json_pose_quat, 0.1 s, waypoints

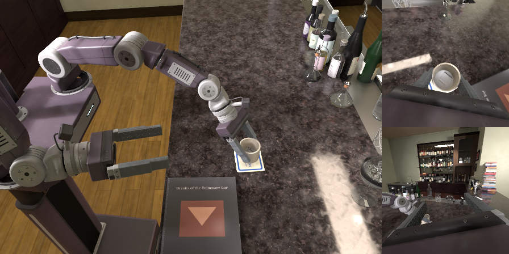R 497 -207 369, 94 34 -7, 35 -91 23, 110. L 710 41 67, 53 -25 -81, -43 -90 0, 66. Camera 659 -610 861, -15 68 -72, 99 14 -7
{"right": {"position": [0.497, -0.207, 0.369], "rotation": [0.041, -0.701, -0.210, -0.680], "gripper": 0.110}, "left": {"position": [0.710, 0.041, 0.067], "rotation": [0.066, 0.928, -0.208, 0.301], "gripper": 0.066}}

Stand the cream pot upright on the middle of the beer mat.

{"right": {"position": [0.497, -0.208, 0.369], "rotation": [0.040, -0.701, -0.210, -0.680]}, "left": {"position": [0.715, 0.049, 0.038], "rotation": [0.064, 0.929, -0.201, 0.305], "gripper": 0.056}}
